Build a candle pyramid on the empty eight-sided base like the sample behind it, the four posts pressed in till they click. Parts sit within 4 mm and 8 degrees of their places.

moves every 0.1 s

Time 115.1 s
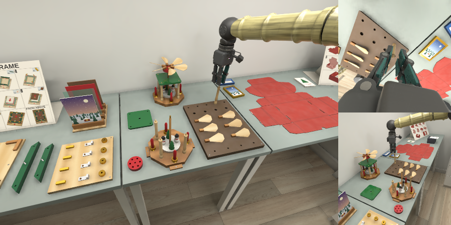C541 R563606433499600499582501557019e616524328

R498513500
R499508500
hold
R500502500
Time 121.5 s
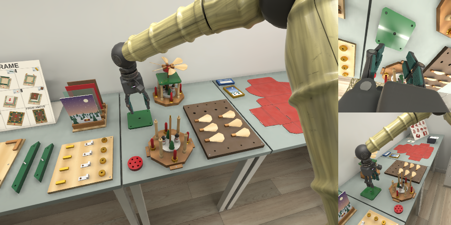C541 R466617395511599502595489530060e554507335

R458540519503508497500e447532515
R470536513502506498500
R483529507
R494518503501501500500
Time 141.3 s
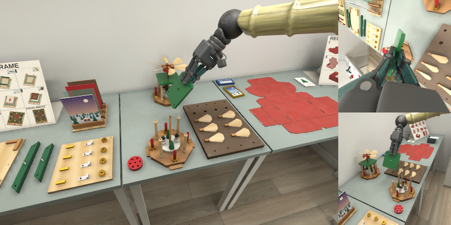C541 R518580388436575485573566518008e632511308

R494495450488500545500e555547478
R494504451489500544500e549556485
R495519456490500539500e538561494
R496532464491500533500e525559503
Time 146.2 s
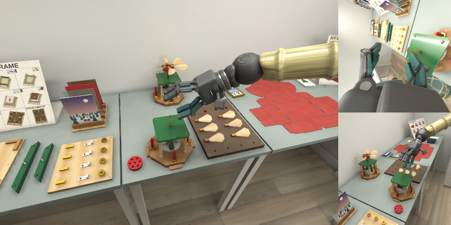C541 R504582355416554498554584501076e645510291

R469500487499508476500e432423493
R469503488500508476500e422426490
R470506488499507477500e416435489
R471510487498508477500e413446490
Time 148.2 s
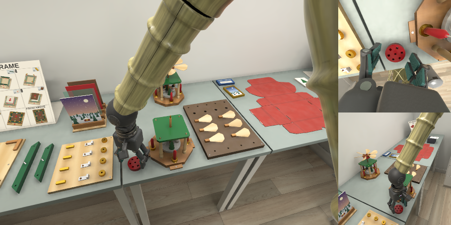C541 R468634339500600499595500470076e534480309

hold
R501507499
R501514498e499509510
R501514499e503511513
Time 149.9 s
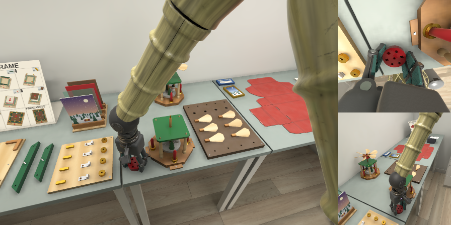C541 R469640339500600499595500470056e534484314

R500476500
R500461500
R501450500499498500500e534482486
R505443505499490500500e547485489
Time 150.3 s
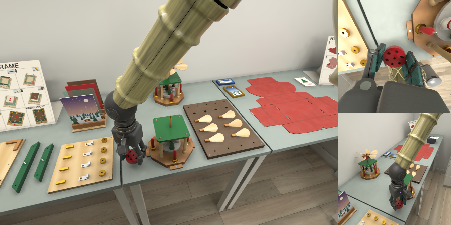C541 R469625339500600500596500471056e543478308

R511443510500481500500e554492494
R517447515500471500500e560502502
R521453519500463500500e562511509
R523462521500459499500e558518513
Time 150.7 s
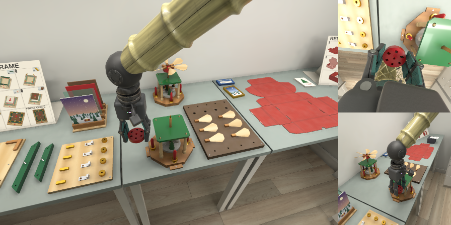C541 R475602345499600500599501511056e568477308

R523469522500458499500e552522515
R523476522500458499500e547525515
R523481522500458500500e542527515
R523486521500458500500e538528514
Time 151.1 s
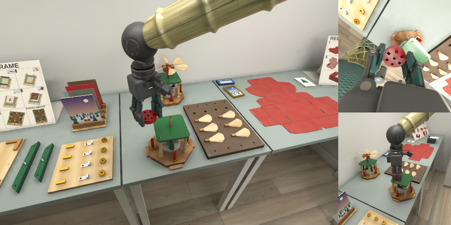C541 R485590354499600500574501567056e589487313

R522490520500460500500e533527513
R517498516500468500500e524524512
R512504511500477499500e515518509
R506506506500487499500e506510506
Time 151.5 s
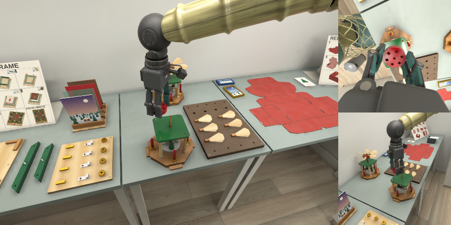C541 R493589361500600499534501594056e600497318

R501505502
R500504500
hold
R500501500
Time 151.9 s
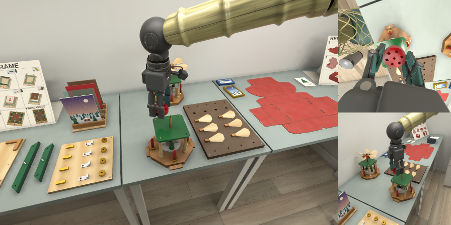C541 R494591361500600499530501595056e601499319

hold
hold
hold
hold
R507501498
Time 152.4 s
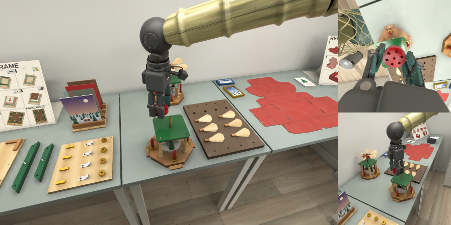C541 R494591361500600499530501595056e601499319

R515502495501501500500
R520502493
R519502494501502500500e517501491
R512503496500501499500
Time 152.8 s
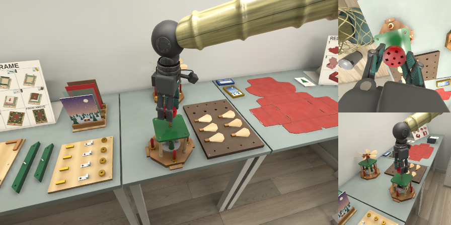C541 R502592359500600500532500595056e607498315

R505505499
R501507499
R500508499
R500507500
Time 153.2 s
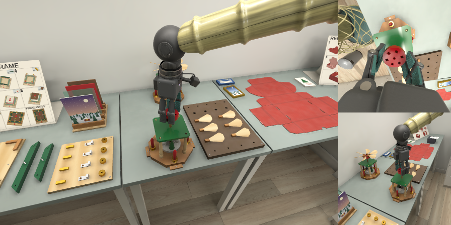C541 R503595358501600500532500595056e608499315

R500506500
R499504499
R499502499
R500501500
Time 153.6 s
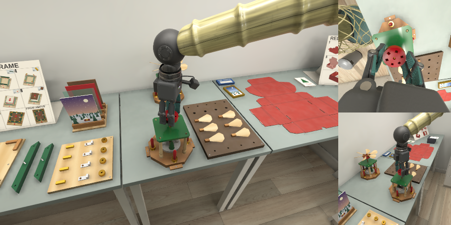C541 R502596358501600500532500595056e607499316

hold
hold
hold
R500500500500500500510
hold
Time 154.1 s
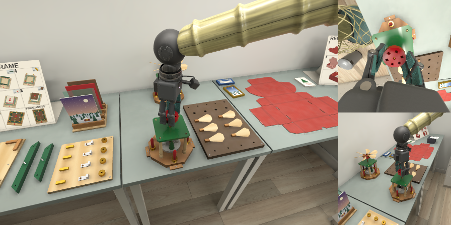C541 R503597358501600500532500595058e608499316

hold
hold
R499495500
R499488500e503498497
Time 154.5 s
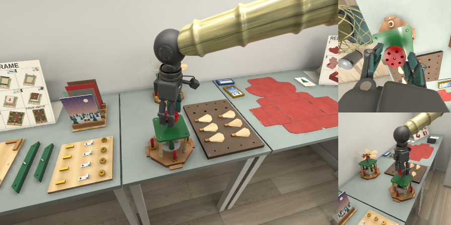C541 R503596358501600500532500595066e607499316

R506482500501497503460e517501492
R519479502502492508460e539510484
R534485504503487514462e557516473
R547499506503482520500e568519461
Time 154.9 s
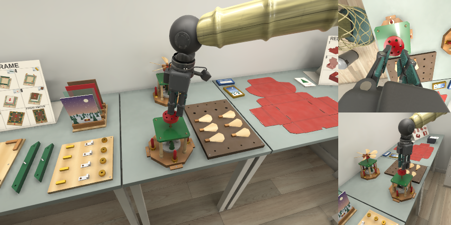C541 R510589359489599502521500598026e622502309

R551512507502479522500e568525459
R548523506501480521500e566547471
R543535506500482519500e560565483
R537546506498484516500e547568492
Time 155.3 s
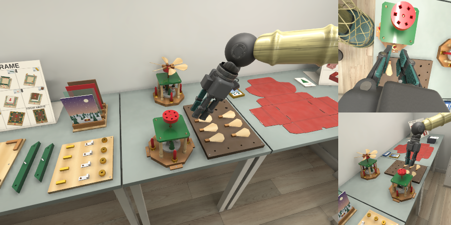C541 R531598362459591496492500600024e650521296

R529550504498487513500e532560497
R518551501499491508500e520547501
R510547501499495505500
R505536501
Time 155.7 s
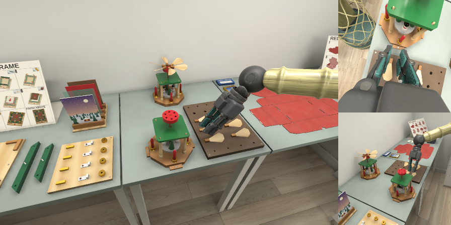C541 R540619363447584487478501597024e660543296

R502523500
R500512499
R499506499
R499503500
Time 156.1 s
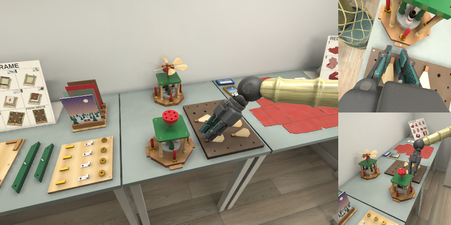C541 R540627363447584487478501597024e660546297

hold
R500500500
hold
hold
R500507501500499500500
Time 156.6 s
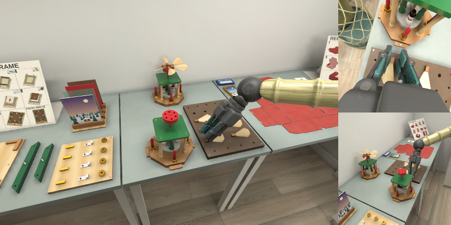C541 R541627363447584487477501597024e660546297

R500513501500499499500
R500513501500499499500
R500508500
R500505499
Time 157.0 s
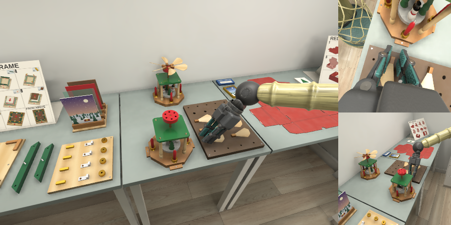C541 R541632363447584486476501597024e660547299

hold
R499501500
R499500500500500500485
hold
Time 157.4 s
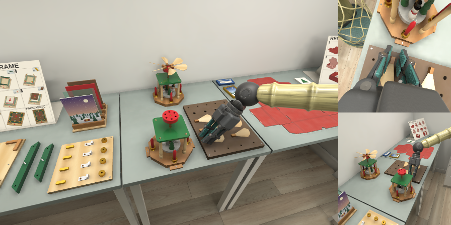C541 R541632363447584486476501597018e660547299

hold
hold
hold
R500500500501500500497
R500500500501500500497
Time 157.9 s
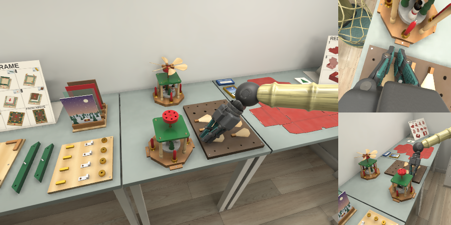C541 R541632363447584487476500597012e660547299

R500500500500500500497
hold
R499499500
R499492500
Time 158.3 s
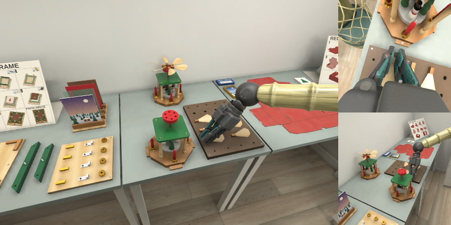C541 R541632363447584486476501597012e660547299

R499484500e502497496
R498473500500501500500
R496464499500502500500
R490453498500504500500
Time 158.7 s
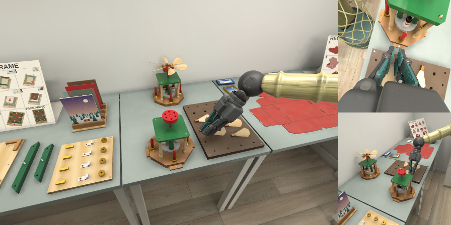C541 R539619363447584488479501598012e660543296

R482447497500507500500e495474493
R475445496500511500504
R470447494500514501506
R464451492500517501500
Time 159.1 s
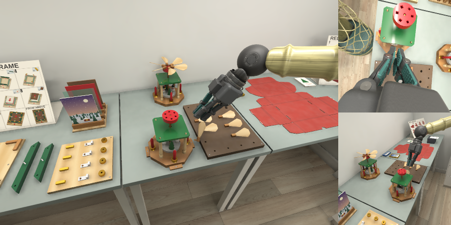C541 R528596361446584498496500600009e656529293

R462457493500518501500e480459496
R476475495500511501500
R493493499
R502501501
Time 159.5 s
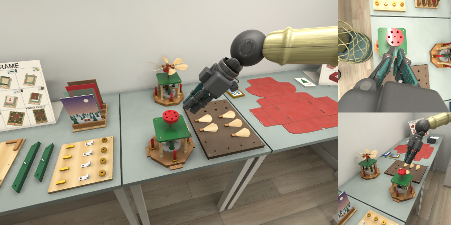C541 R520587359445584505510500600008e651517292

hold
hold
R498495502500494498540
R499492507500486496500
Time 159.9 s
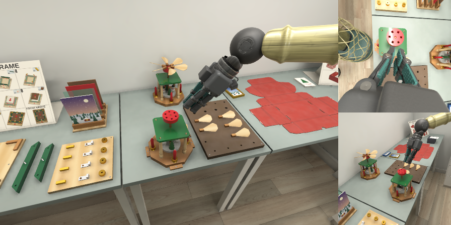C541 R520586360447585502504500600015e650518293

R499496514501475492500
R498503518502465489500
R497508520503460488500e467510544
R497512521505459488500e464509542
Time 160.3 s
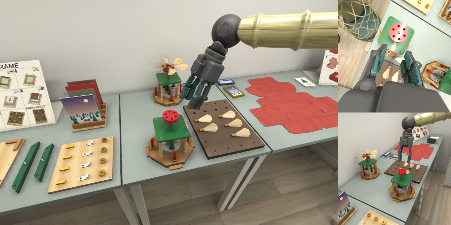C541 R520587368464592482454500589048e640521307

R498514521507459489500e464507537
R498515521508459490500e467506532
R498517521510459492500e471506527
R498519522511459493500e476507522
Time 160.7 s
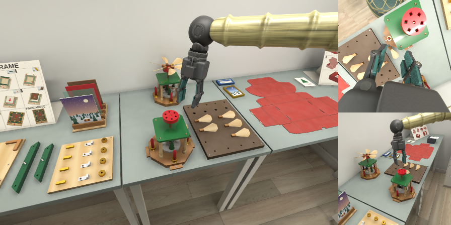C541 R520594377489597480411500546048e627525321

R498522522512459495500e481510518
R498526522513459497500e487513515
R498533522513460499500e495518512
R498540520512463500500e500524511
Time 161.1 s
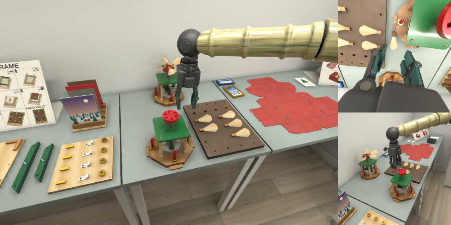C541 R519606386500600494401500488048e621530329

R499549513508476500500e502527510
R499554506504489501500e503527509
R500547501e501522508
R500534500e500517506
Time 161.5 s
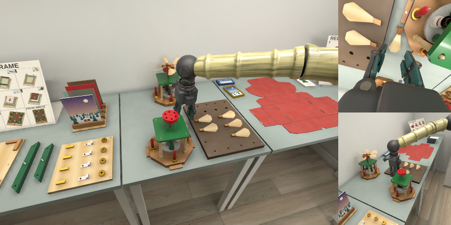C541 R519627389500600499404500472048e621542333

R500521500
R500513500501500500500
R500506500
R500503499
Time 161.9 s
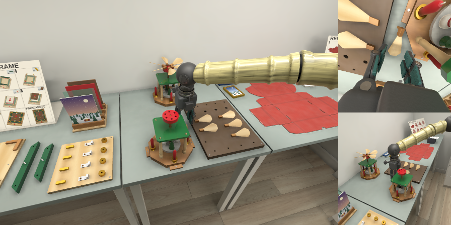C541 R519632389500600500404500472048e621544334

hold
hold
R499500500
hold
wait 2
